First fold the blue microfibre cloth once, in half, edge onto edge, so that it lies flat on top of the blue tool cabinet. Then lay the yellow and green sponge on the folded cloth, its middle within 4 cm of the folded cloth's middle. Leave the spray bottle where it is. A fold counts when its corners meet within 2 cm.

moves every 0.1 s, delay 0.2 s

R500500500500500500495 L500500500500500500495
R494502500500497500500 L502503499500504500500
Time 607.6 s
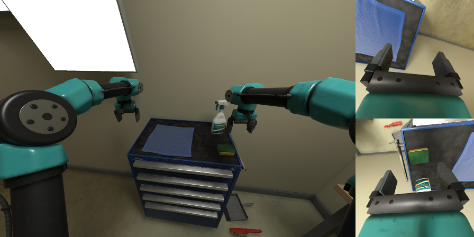C529 R578588376499600500400499502094 L428585398500600501400500502094

R485505501500492500485 L506507497500510500484
R472509501500484500500 L511514495500519500500
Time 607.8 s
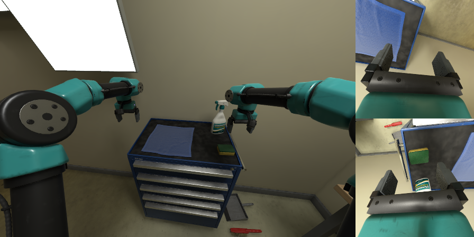C529 R578588376499600500400499502089 L429585398500600501400500503089

R459514502500477500484 L515520493500528500484
R451517502500473500500 L517525492500533500500
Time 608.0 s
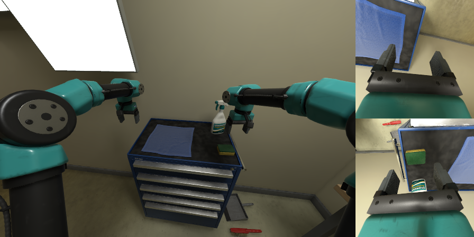C529 R574589376499600500400499494077 L430587397500600501401500513077

R451518502500472500484 L517526493500534500484
R451520502500471500500 L516527493500534500500
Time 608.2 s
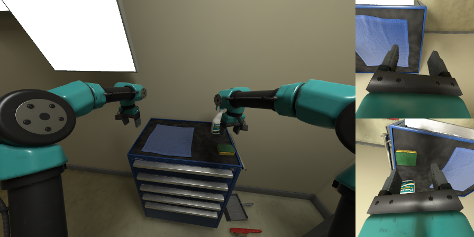C529 R567592377500600500402500480068 L433591396500600501404500529069

R451521502500471500484 L514528493500534500484
R452522502500471500500 L513529494500534500500
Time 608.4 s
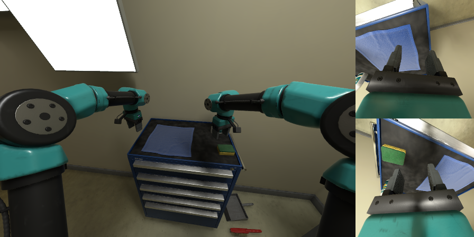C529 R553597377500600500411500454052 L438598394500600501419500559053

R453524502500472500486 L512530495500534499486
R455528502499472500500 L510531495499535499500
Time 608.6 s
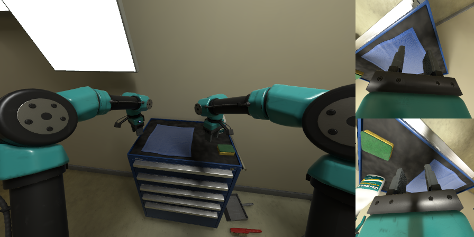C529 R542601377500600500423500436040 L441604393500600501437499577040

R457531502499471501500 L508531495500535500500
R464533502500473501500 L506529497500532500500
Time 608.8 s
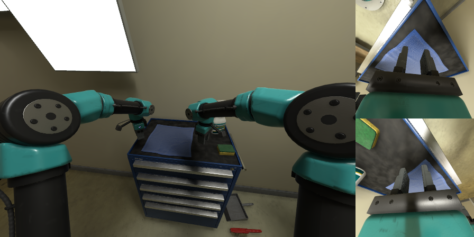C529 R532607378500600500439500421030 L443611392500600500459500591030

R472535501500475500500 L504527498500530500500
R482532500500481500500 L502522499500524500500
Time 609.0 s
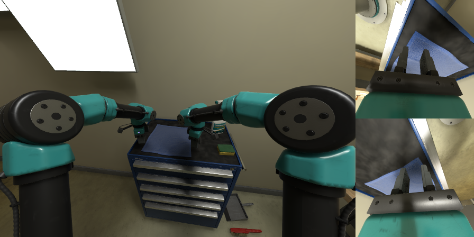C529 R523614378500600499458500409030 L445618391500600500484500599030

R492522500500488501500 L501514499500515500500
R498511500500493501500 L500507500500508500500
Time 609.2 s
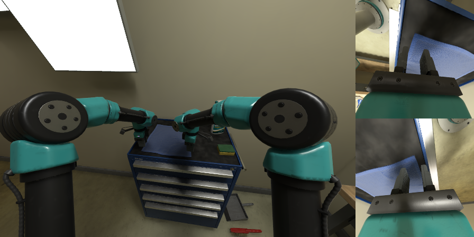C529 R517622378501600499475500403030 L446624391500600500506500600030

R500504500 L500503500500503500500
hold
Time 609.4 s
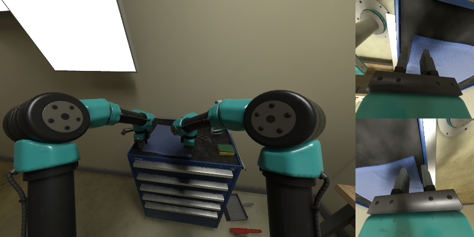C529 R516626379500600500483500402030 L446626391500600500515500599030

L500500500
R500500500500500500496 L500500500500500500496
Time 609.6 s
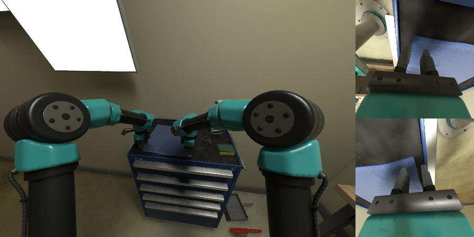C529 R516626379500600500484500401030 L446627391500600500517500599030

R500506501 L499505500
R500515503500499500500 L497513499
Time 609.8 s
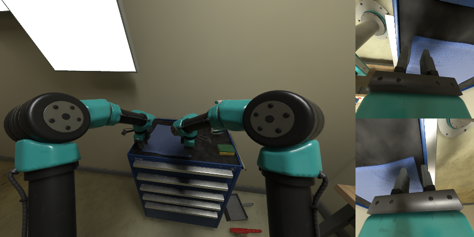C529 R516626379500600500484500401030 L446626391500600500517500599030

R500522504500498500500 L496520499
R499523503 L498521500
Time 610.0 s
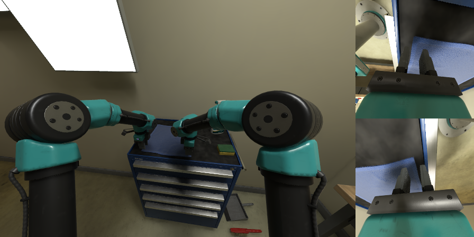C529 R516627379500600500484500401026 L446627391500600500517500599026

R499520501500499500500 L499518500
R500513500500499500491 L500512499500501500491
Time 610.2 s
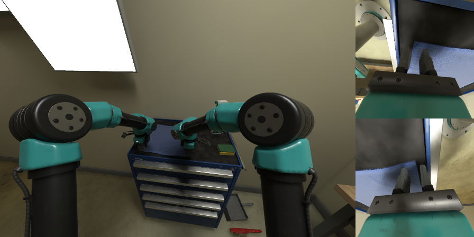C529 R516634380500600499485499401026 L445633390500600500517500599026

R500507501 L500506501
R501503502500500500488 L500502503500500500488
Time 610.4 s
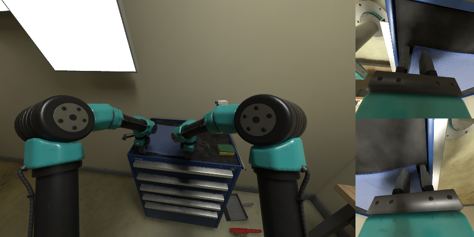C529 R516637380500600499486499401025 L445636390500600500517500599025

R501503503 L501502504
R501503503500500499495 L501502504500500500495
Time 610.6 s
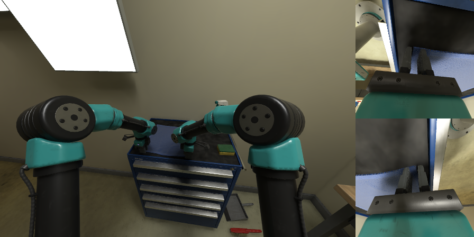C529 R516638380500600500486500401014 L445637391500600500518500598014

R501503504 L501502504
R501503504 L500502504
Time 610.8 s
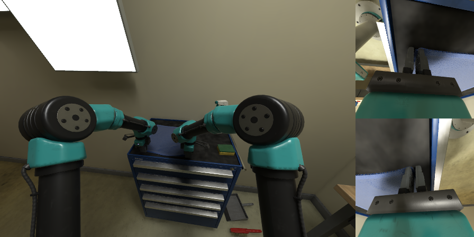C529 R516638381500600500486500401006 L445637392500600500518500598006

hold
L500502502
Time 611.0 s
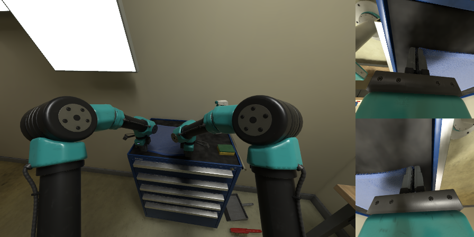C529 R516638382500600500486500401004 L445637393500600500518500598004

R501503501500500500490
hold
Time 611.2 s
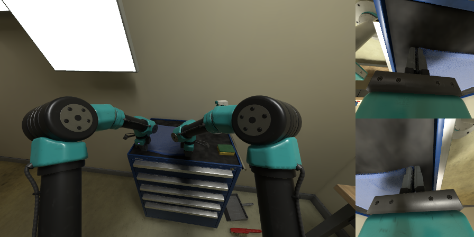C529 R516638382500600500486500401004 L445637393500600500518500598004

hold
R500498500 L500498500
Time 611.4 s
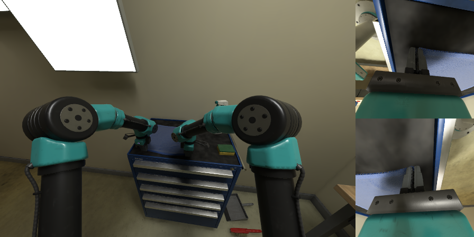C529 R516638383500600500487500401004 L445637393500600500518500598004

R500491501 L500490501
R501476502500501500500 L501476502
R501459502 L501461502
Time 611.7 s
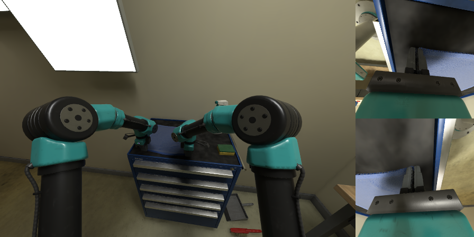C529 R516638382500600500487500401004 L445637393500600500518500598004

R500450503500501500500 L501451503
R500448505499501500500 L501449505
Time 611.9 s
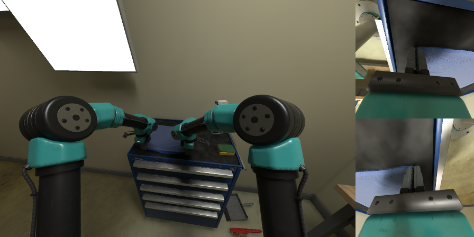C529 R516633383500600500486500401004 L445632393500600500518500598004

R501449507499502500500 L501450507
R501450509 L502452508
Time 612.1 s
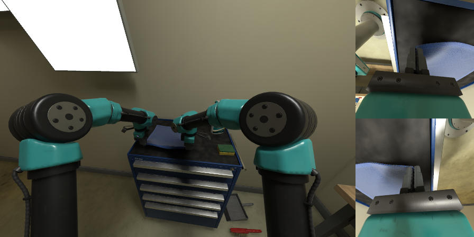C529 R516625383500600500486500401004 L445624394500600500518500598004

R501457508500501500500 L502458508500499500500
R501471506 L501471506
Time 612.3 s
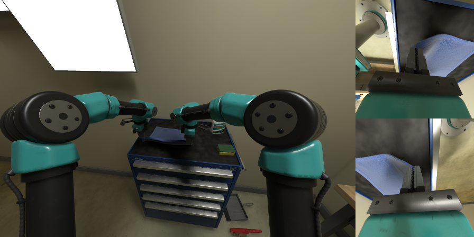C529 R516613385500600500485500401004 L445613395500600500518500598004

R501483504 L501484504
R500494502 L500495502
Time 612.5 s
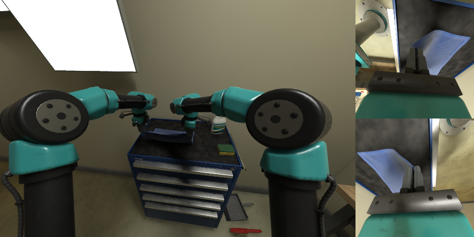C529 R517601387500600500484500401004 L446601397500600500517500599004

hold
L500500500
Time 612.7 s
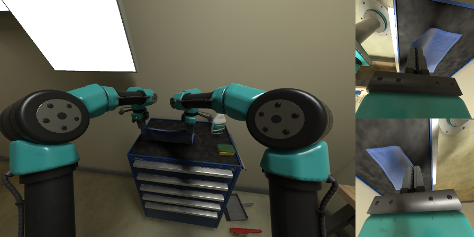C529 R517597388500600500483500401004 L446596398500600500517500599004

hold
hold
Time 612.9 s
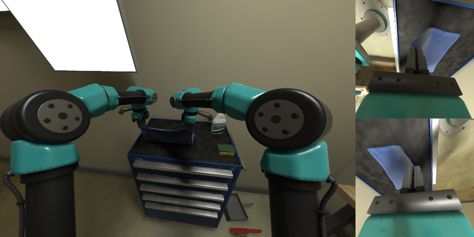C529 R517596388500600500483500401004 L446596398500600500517500599004

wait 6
R502503507 L501503507
R503508515 L503507515
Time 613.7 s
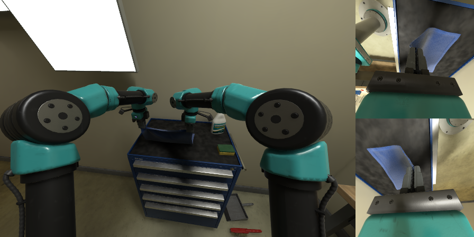C529 R517596388500600500483500401004 L446596398500600500517500599004

R505514526 L505514525
R507518534 L507518532
